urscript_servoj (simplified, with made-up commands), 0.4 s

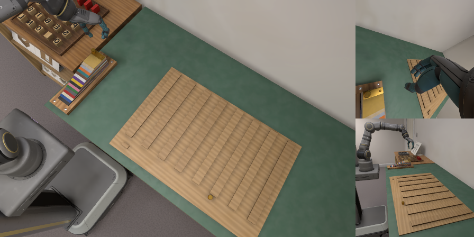R joints -58 21 -60 86 -12 61 57, 531 6 1078, -1 1 -100, 64 -77 -1, 28, tips 12 19 104, 18 59 105, 3 59 105. Torso joints 511. Base. Camera 246 -505 1702, 30 17 -94, 58 -81 4
servoj([-1.0199, 0.3739, -1.0556, 1.4967, -0.2017, 1.0677, 1.0025])
rq_move(167)
set_thumb([0.012, 0.019, 0.104])
set_index([0.018, 0.059, 0.105])
set_middle([0.003, 0.059, 0.105])
set_torso([0.511])
set_base([0.000, 0.000, 0.0000])

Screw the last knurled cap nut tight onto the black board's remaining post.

servoj([-0.5169, 0.1622, -0.8483, 1.6395, 0.3038, 0.7796, -0.3054])
rq_move(166)
set_thumb([0.012, 0.019, 0.105])
set_index([0.017, 0.060, 0.105])
set_middle([0.003, 0.060, 0.105])
set_base([0.000, 0.000, 0.0001])
